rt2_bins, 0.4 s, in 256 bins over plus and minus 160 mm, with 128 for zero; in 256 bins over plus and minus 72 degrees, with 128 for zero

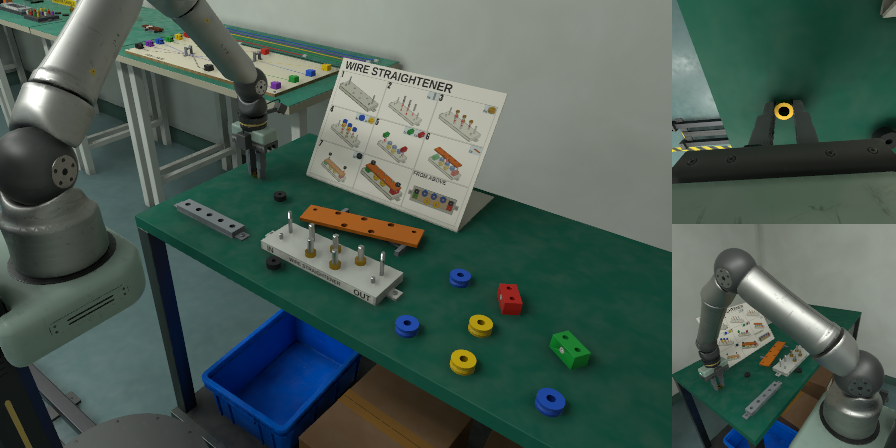R 570 100 15, 0 0 -100, 1 -100 0, 21. Base. Camera -240 -802 627, 66 53 -54, 63 -78 1

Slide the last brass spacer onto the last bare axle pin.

0 113 98 169 128 128 128 255 128 128 128
